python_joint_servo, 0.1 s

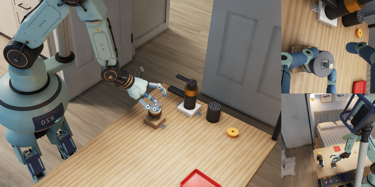R joints -35 30 135 -16 -37 56, 368 342 116, 45 57 -69, 89 -23 38, 55, tips 0 -27 146, 38 21 147, -27 25 149. Torso joints 296. Base. Camera 1133 -479 1084, -56 53 -64, 69 72 0
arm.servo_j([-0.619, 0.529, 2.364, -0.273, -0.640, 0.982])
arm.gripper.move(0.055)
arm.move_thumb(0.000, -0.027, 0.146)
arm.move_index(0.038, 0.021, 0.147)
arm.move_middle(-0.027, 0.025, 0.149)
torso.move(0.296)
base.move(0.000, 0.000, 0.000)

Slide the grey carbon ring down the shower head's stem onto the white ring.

arm.servo_j([-0.618, 0.535, 2.361, -0.273, -0.641, 0.981])
arm.gripper.move(0.041)
arm.move_thumb(0.000, -0.030, 0.147)
arm.move_index(0.038, 0.022, 0.147)
arm.move_middle(-0.021, 0.017, 0.148)
